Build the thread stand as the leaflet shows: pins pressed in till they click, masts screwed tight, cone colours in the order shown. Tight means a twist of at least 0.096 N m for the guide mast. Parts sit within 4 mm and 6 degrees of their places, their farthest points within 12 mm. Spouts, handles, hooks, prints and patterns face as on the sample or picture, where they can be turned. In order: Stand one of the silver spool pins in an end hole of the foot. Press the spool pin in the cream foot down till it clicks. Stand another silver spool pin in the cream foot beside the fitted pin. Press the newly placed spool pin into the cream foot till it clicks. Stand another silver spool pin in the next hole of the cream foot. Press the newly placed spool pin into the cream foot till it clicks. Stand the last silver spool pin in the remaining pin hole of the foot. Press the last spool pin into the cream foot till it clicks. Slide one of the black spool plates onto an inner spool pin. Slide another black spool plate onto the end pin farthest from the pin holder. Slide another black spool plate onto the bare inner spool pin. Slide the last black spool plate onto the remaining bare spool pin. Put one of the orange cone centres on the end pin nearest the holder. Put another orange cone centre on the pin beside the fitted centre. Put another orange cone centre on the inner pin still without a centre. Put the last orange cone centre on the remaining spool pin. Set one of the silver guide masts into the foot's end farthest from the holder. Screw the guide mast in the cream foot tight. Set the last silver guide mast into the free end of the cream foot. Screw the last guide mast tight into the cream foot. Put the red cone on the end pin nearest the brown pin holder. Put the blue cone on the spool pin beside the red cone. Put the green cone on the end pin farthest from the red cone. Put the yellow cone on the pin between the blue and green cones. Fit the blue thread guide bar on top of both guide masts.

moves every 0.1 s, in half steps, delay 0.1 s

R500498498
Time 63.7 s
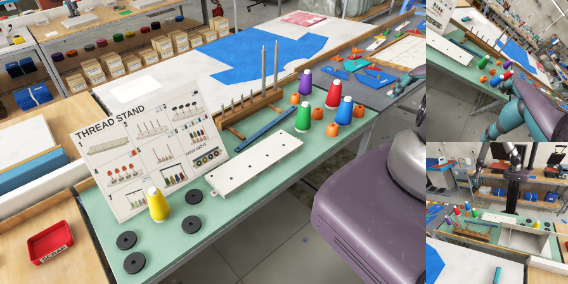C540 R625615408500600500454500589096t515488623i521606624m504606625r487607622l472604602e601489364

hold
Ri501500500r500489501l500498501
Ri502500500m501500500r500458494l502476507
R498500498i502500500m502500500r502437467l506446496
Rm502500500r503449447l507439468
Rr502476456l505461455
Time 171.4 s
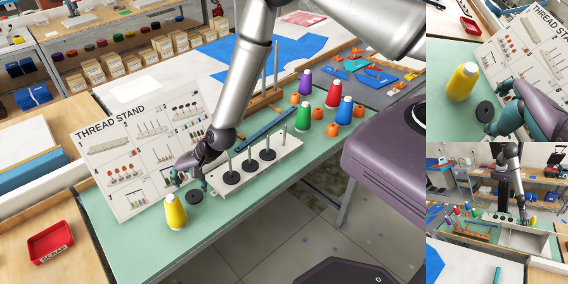C540 R465658388499600500407500537071t515504625i524589625m506589625r490540566l479540559e527526390

R504550500
R504546498
R502536498
R502520500e498524508
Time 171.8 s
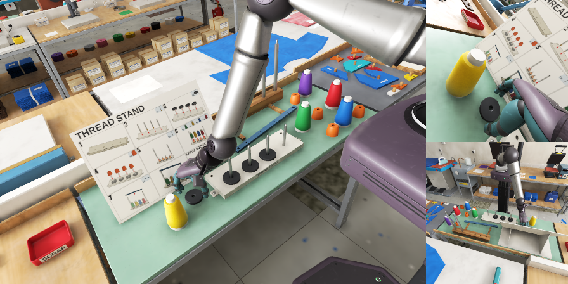C540 R465667388501600500407500537071t515504625i524589625m506589625r490540566l479540559e525534391

Re502514508
hold
hold
hold
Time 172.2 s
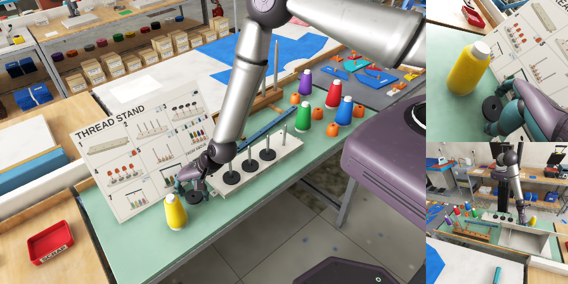C540 R465669388500600501407500538071t515504625i524589625m507589625r490540566l479540559e525537392

Rt500504500i500495500m499495501
Rm500495500
hold
Rt500504500i500495500m500495500
Rm500495500
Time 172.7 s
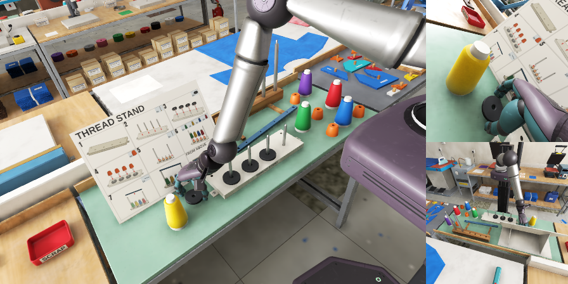C540 R465669388500600501407500538063t515507625i524585625m507585625r490540566l479540559e525537393

R502500498t500504500i500495500m500495500
Rt500504500i500495500m500495500
Rt500504500i500495500m500495500
Rt500504500i500495500m500495500
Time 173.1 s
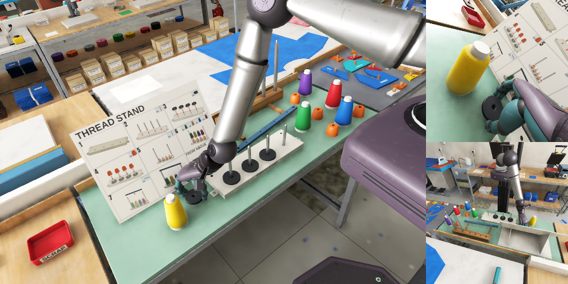C540 R465669388500600500407500538056t515510625i524581626m507580625r490540566l479540559e525537393

Rt500499500i499495500m499500500
Ri499495500m500501500
Rt500502500i500499500m500499500
Rt501509499i500497499m500496499r500500499l500500499
Rt501514499i499495499m500493499r500500497l500500497
Rt501514499i499493499
Rt500514499i499492500m500492499r500500497
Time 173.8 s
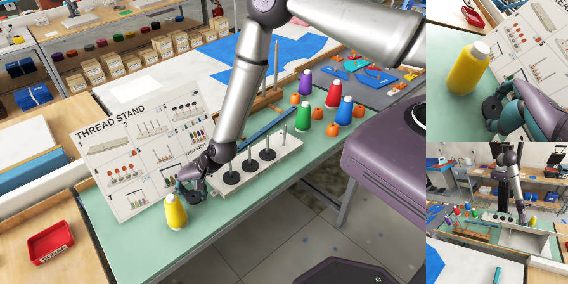C540 R465669388500600500407500538051t515512624i524578625m506577625r490540564l479540557e525537393

Ri499492499r500500497l501501498
Rl501501498
Rm500493498r500500497l501501498
Rr500500497l500500498
R504498498
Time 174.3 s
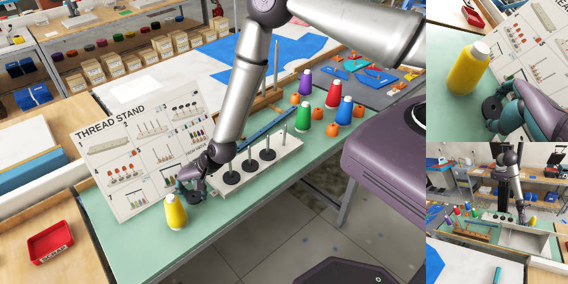C540 R465669388500600501407500538050t515512624i524577625m506577625r490540561l479541555e525537393

R504484498r500501497l500500498
R504464498
R506430502500502500500
R516402507i500493499r499501499l500501499
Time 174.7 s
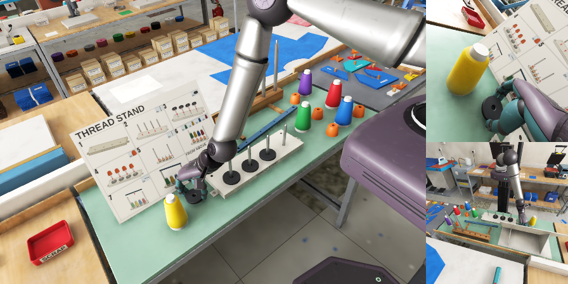C540 R465667388500600500407500538050t514512624i524577625m506577625r490541557l479541552e525534392

R531386518500504500500
R548384529500506500500
R570396542500508500500r500502499
R585412551500510500500
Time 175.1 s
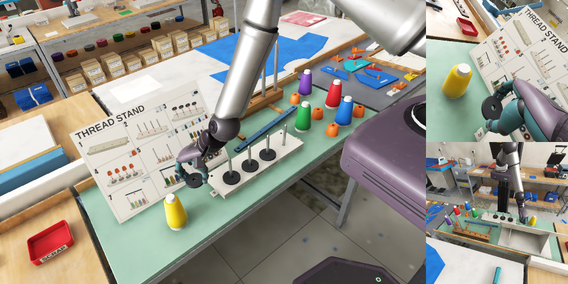C540 R469650391500600501408500540050t514512624i524577625m506577625r490542556l478542551e532517390

R601436558500510500500
R609454562500512500500e589452549
R614468567500512500500
R616476569498512500500
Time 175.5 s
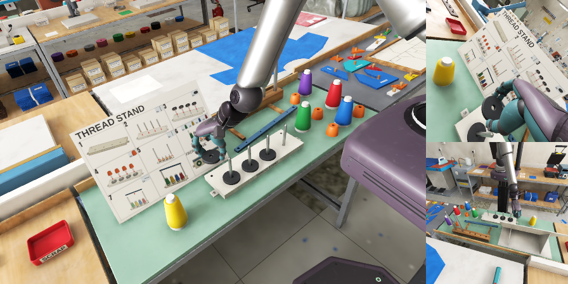C540 R485637400500600501411500545050t514512624i524577625m506576625r490543556l478542551e547504395

R616480569500512500500
R616480569500512498500
R616480567500514500500
R616480567500514500500t502514498
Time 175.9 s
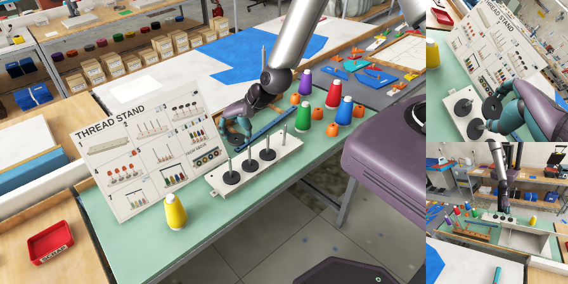C540 R505633412500600501414500552050t514512624i524577625m506576625r490543556l478542551e564500404

R618482567500514500500
R618480569500512500500
R618480569500512500500
R614488567500512500500e620498511
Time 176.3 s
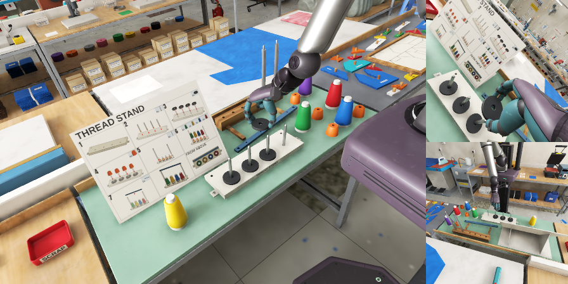C540 R525630424500600501419500558050t515512624i524577625m506576625r490543556l478542551e582496408

R597514558500510500500e597522526
R574546542500508500500e570546542
R543558524e533554548
R519552511e510548539
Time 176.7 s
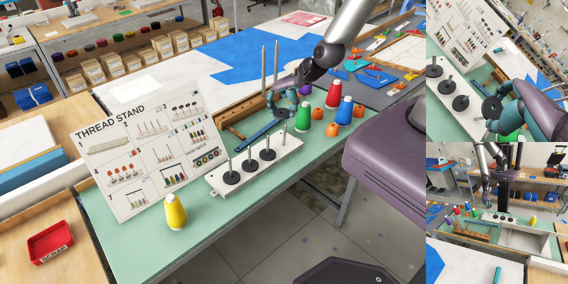C540 R543631435500600500423500563050t515512624i524577625m506576625r490543556l478542551e600499412

R506530500e499528522
Re497512510
hold
hold
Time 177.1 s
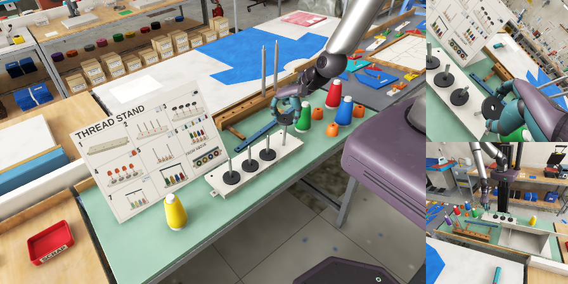C540 R545638436500600501423500564050t515512624i524577625m506576625r490543556l478542551e602505417

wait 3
R500500498
hold
hold
R500510496
R502520496
R502530496
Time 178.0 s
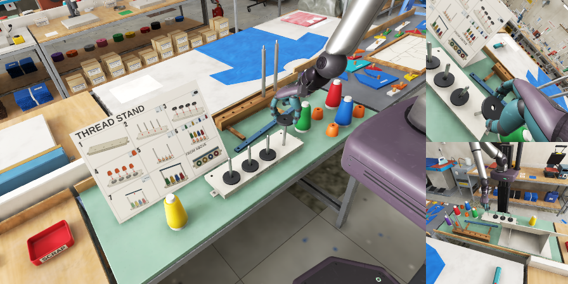C540 R545639436500600501423500564050t515512624i524577625m506576625r490543556l478542551e601506417

R502534498
R500544496
R500556496
R498572496
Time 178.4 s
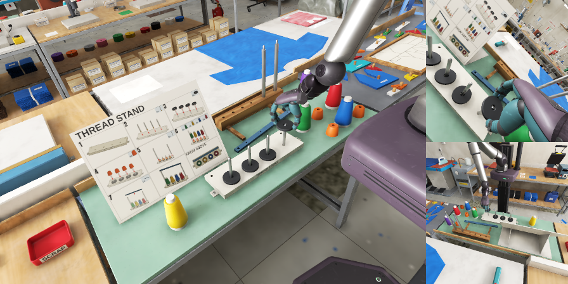C540 R545645436500600501423500564050t515512624i524577625m506576625r490543556l478542551e601511421

R498582496e490582541
R498574496e492576536
R500560496e495562526
R500540496500500500500e497544516
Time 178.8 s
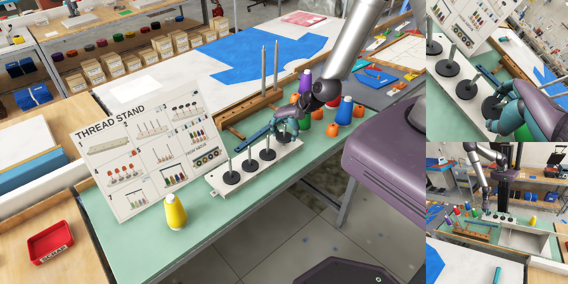C540 R545658436500600500423500564050t515512624i524577625m506576625r490543556l478542551e599524428

R500530498e497532512
R500516498e498518506
R500508498e498510504
Re500504502
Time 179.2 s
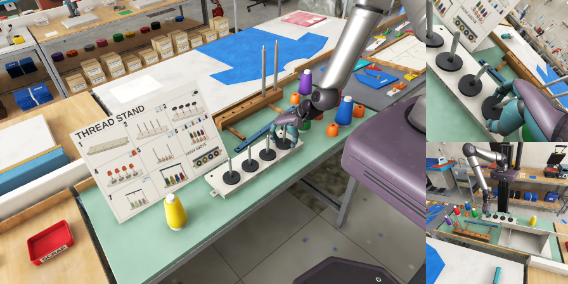C540 R545664436500600500423500564050t515512624i524577625m506576625r490543556l478542551e598531430

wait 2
Rt501511499i499495499m500495499
R500498498t500504500i500498500m500498500
Rt500499500i500501500m500501500
R500494498t500497500i500503500m500503500
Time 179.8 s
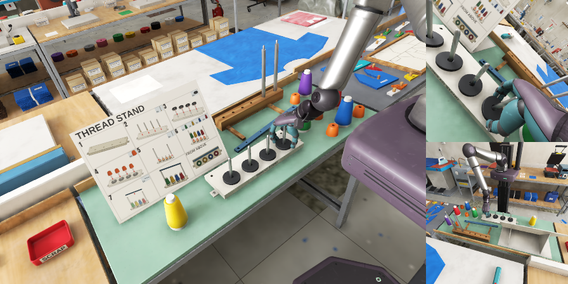C540 R545664436500600500423500564051t514511624i524577625m506576625r490543556l478542551e599531431

R502482498t501495500i500505500m500505500
R502464498t501494500i500509500m500510500r500498504l500499501
R506434504500502500500t501498500i500507500m500507500r500499503l501498505
R512412509500504500500t500501500r500498507l500499504
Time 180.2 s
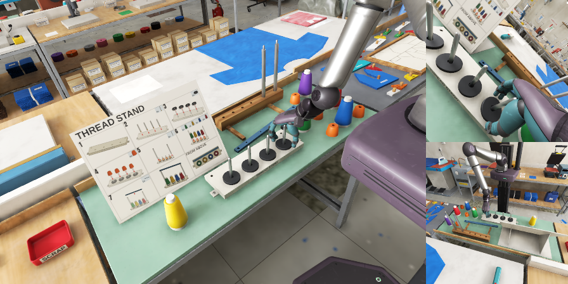C540 R545662435500600500423500564061t515506624i524582625m506582625r490543556l478541551e599528430

R527398524500508500500r500499504l500499503
R542398538500512500500r500500504l500500502
R561412560500518500500r500500502
R574432572500522500500i499500500r500500502l500500502
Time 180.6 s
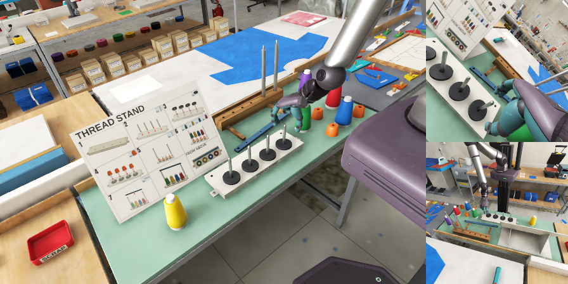C540 R548646439500600500426500567065t515507624i524586625m506586625r490541563l478540556e603512422

R583454583498526500500r500500502
R589470587500526500500r500500502l500500502
R589478589500528500500r500499501
R591482589500528500500r500499501l501500501
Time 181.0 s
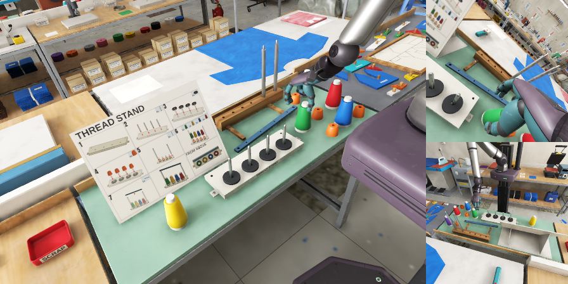C540 R562636453500600500436500577065t515507624i523586625m506586625r490541565l478540558e613504415

R591490589500528500500
R589506587500526500500l501499501
R580538579500524500500
R566566566500520500500
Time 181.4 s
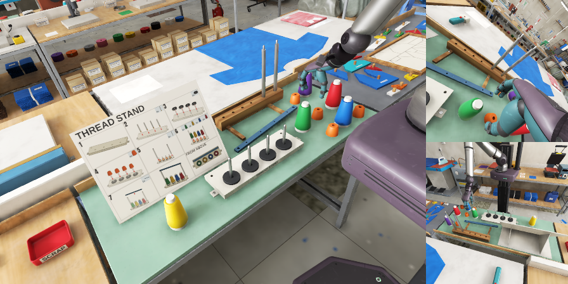C540 R577634469500600500450500587065t515507624i523586625m506586625r490540566l479539559e621506413

R548588545500514500500
R529594526
R512580509502504500500
R504558500
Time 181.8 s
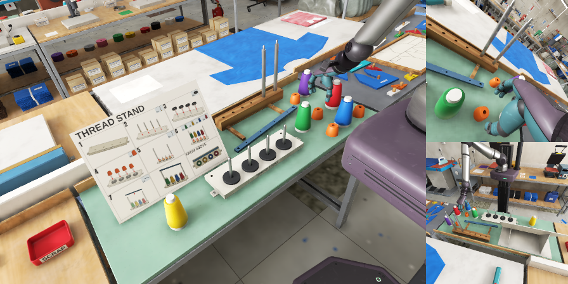C540 R587648478500600499459501591065t515507624i523586625m506586625r490540566l479539560e626519420

R500530498
hold
hold
hold
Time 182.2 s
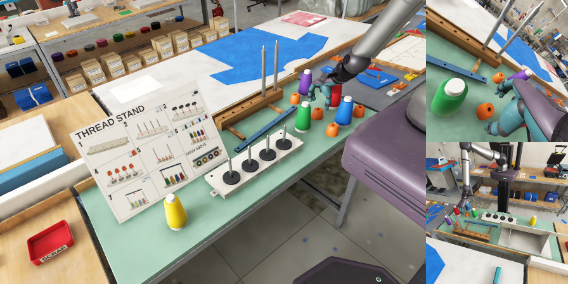C540 R587656479500600499459500591065t515507624i523586625m506586625r490540566l479539560e626525423

hold
R500512498500500498500t500506500i500494500m500495500e502512504
R500526498e504526508
R500542498m500495500e501540514
R500550496t500504500m500499500
